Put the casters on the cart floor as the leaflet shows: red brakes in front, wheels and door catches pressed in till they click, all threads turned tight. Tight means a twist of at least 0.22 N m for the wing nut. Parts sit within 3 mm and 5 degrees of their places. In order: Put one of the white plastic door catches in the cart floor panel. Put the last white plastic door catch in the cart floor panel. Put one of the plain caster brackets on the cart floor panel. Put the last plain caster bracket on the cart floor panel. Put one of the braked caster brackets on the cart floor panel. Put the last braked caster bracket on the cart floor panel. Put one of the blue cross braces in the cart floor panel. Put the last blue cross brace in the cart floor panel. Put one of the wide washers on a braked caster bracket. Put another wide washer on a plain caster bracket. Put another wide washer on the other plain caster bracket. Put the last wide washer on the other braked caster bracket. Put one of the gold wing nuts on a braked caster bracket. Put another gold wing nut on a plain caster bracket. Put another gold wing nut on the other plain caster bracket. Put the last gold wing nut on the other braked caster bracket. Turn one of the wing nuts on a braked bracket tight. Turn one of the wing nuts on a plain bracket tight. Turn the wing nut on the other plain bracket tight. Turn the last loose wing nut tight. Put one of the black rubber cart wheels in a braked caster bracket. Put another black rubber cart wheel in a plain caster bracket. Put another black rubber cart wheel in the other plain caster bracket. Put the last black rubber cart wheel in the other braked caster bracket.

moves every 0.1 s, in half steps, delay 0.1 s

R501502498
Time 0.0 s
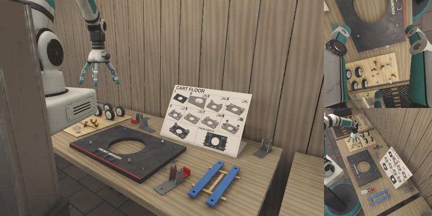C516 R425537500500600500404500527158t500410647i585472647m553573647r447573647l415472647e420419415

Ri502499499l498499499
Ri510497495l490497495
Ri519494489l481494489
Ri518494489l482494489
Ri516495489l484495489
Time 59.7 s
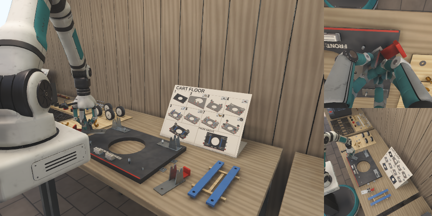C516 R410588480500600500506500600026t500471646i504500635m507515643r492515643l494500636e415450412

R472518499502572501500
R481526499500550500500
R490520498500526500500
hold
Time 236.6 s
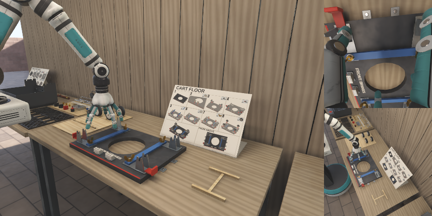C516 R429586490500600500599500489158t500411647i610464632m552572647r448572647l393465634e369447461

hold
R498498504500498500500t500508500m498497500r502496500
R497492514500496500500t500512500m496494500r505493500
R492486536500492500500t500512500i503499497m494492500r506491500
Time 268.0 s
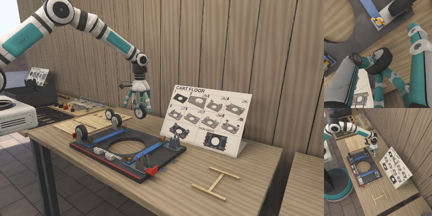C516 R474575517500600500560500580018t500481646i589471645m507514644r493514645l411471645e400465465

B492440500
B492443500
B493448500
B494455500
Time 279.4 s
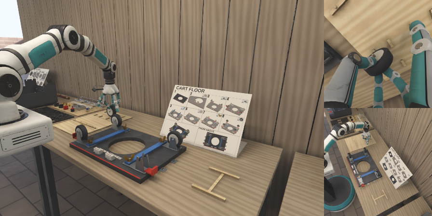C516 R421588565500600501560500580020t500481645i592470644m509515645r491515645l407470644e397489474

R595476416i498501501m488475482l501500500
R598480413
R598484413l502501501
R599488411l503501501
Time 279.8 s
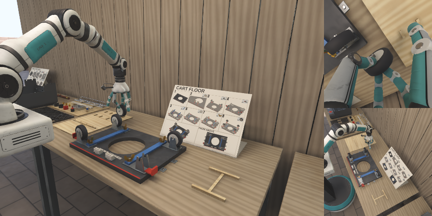C516 R441583548500600501560499580020t500481645i589471645m510515645r491515645l407470644e406476464

R596488408
R591488405
R584488400m489475482r511476483l501500501
R578488394
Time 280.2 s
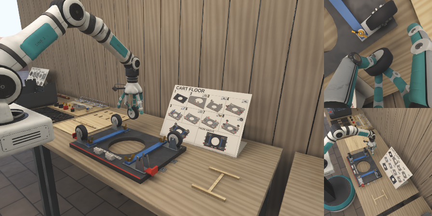C516 R462580528500600501560500580020t500481645i589471645m510515645r491515645l410471645e414468454

R570488388
R560488384
R551488380
R542488377
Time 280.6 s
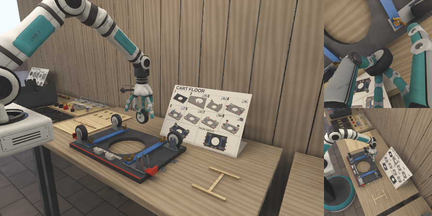C516 R477578503500600501560499580020t500481645i589471645m510515645r491515645l411471645e419461441

R533488373
R523488371
R514488370
R506488369m489474482r510476483l500500499
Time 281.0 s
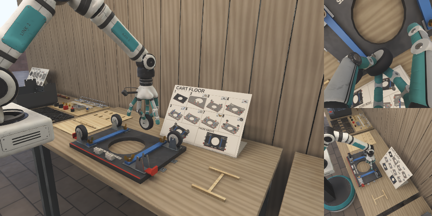C516 R483575475500600501560499580020t500481645i589471645m510515645r491515645l411471646e419453427

R502490369
R500492368
R500492368
R500494368
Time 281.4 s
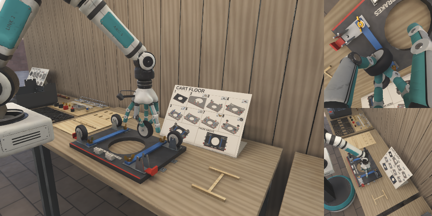C516 R484573446500600501560499580020t500481645i589471645m510515645r491515645l411471645e414446414

R499498381
R500504400m490474482r509476484
R499510433
R499516470
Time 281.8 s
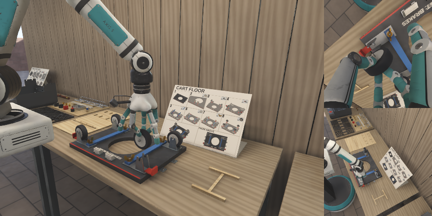C516 R484573422500600501560499580020t500481645i589471645m510515645r490515645l411471645e410443404

R500516494
hold
hold
hold
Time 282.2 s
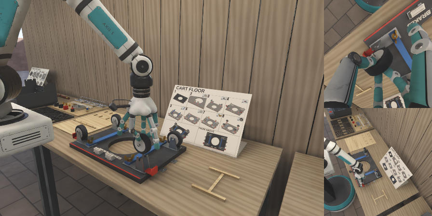C516 R484575420500600500560500580020t500481645i589471645m510515645r490515645l411471645e411443403

hold
hold
R499502502m491474482r508475484
hold
R499502502
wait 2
R498516499500502500500
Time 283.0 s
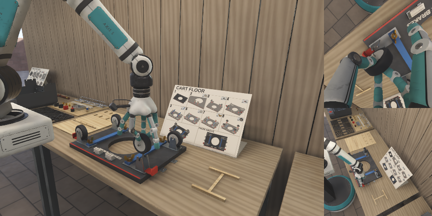C516 R484575421500600500560500580020t500481645i589471645m510515645r490515645l411471645e412443403

R498534499502502501500
R500546500
R500550500
R500548500m492474482r507476484
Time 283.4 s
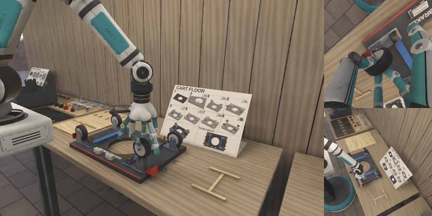C516 R484581421499600501560499580020t500481645i589471645m510515645r490515645l411471645e416445404

R498544499
R498534499
R498526499
R498518499
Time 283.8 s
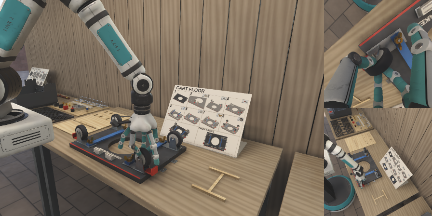C516 R484590421499600501560499580020t500481645i589471645m510515645r490515645l411471645e422448406

R498522499
R498526499m485478482r515479483
R498528499
hold
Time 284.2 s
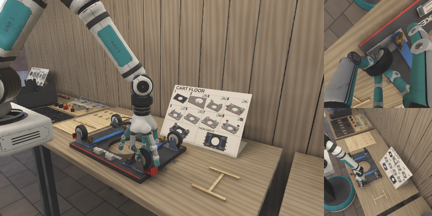C516 R484591421500600501560499580020t500481644i589471645m510514644r491514644l411471645e423449406

hold
R500514500
R500504500
R500498500
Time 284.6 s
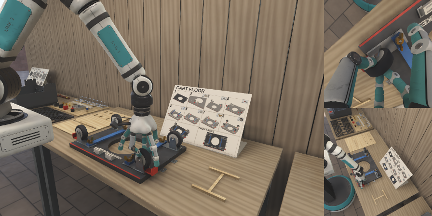C516 R484591421500600501560500580019t500482644i589471645m508515644r493516644l411471645e423449406

R499494502
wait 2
R500494500t500522486m490482488r510482488
Rt500508496m496494497r503494497
R500492500t500499500m500500499r500500499
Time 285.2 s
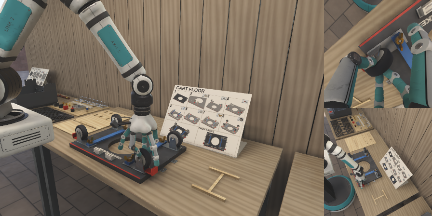C516 R484591421499600501560500580020t500481644i589471645m508516645r493516645l411471645e422449406

R500488500m500500499r500500499
R498472499t500500499m501500499r499500499
R496450498t500500499m501501500r499501500
R490420498t500498499i502499499m503503500r497503500l498499499
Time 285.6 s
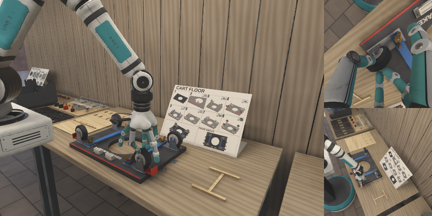C516 R484586421500600501560499580022t500480644i589471645m508517644r492517644l411471645e420447405

R480396496t500491501i512496494m507507501r493507501l489496494
R473386493t500487502i513496492m510510502r490510502l487496492
R471392492t500485502i513496492m511511502r489511502l484495490
R474418494t500486501i512496491m510511501r490511501
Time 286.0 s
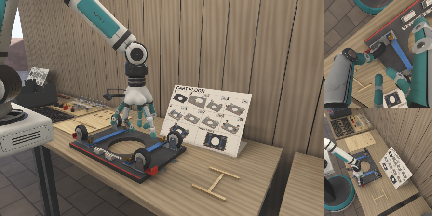C516 R479563420500600501560499580043t500469646i599468640m516524646r485524645l401468639e403440401

R481448494t500487501i511496491m509510501r491510501l492498495
R489476495t500488500i508497493m508510500r492510500l493498495
Rt500493500i505498496
Rt500497500
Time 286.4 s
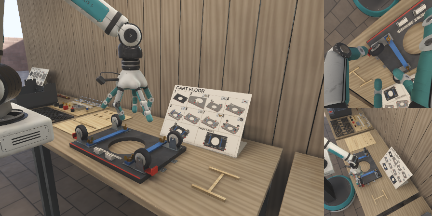C516 R476552419500600501560499580074t500453647i611464631m526536647r474536646l389464631e391437398

Rl498499498
hold
hold
R500502500
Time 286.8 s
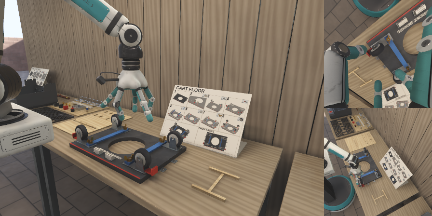C516 R476552419500600501560499580080t500452647i613463629m528539646r472539646l388464630e391437398

hold
hold
hold
hold
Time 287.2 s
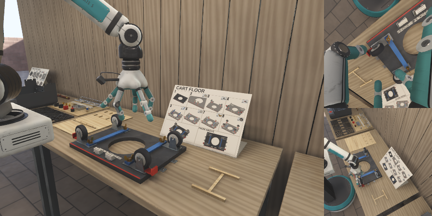C516 R476552419500600501560499580080t500452647i613463629m528539646r472539646l387463629e391437399

done
